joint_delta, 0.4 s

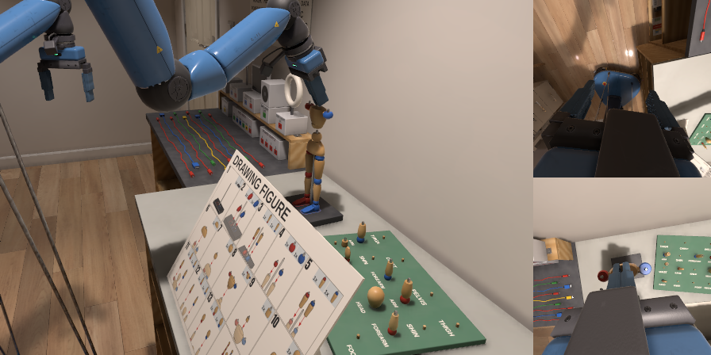R joints 45 18 101 -10 -90 17, 438 -629 1094, 21 -45 -87, -91 -42 0, 4. L joints -25 23 93 0 -115 25, 512 13 1061, 0 0 -100, 0 -100 0, 94. Torso joints 840. Base. Camera -553 -503 1325, 91 0 -41, 1 -100 3

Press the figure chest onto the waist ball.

R499494491498514507496 B500500500
